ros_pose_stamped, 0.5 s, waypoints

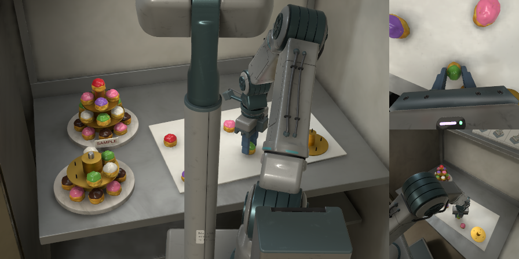R 561 -3 30, -1 0 -100, 82 -57 -1, 33. Camera -719 163 1068, 79 0 -61, 0 -100 1
pose: {position: {x: 0.5612, y: -0.0030, z: 0.0301}, orientation: {x: -0.885, y: -0.465, z: 0.002, w: 0.003}}
gripper: {position: 0.0327}

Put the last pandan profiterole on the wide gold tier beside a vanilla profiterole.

pose: {position: {x: 0.5324, y: 0.1006, z: 0.0736}, orientation: {x: -0.861, y: -0.509, z: -0.001, w: 0.000}}
gripper: {position: 0.0285}
